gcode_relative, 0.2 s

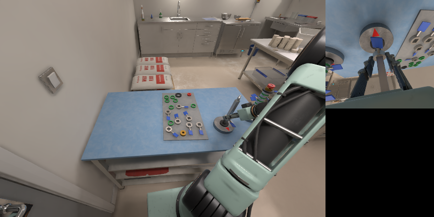R 437 -367 108, 57 9 -82, -17 99 0, 41. Base. Camera 1 123 681, 70 -10 -71, -15 -99 0

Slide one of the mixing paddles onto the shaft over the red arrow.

G91 G1 X0.4 Y0.4 Z-25.4 A0.0 B0.0 C0.0 S31.2
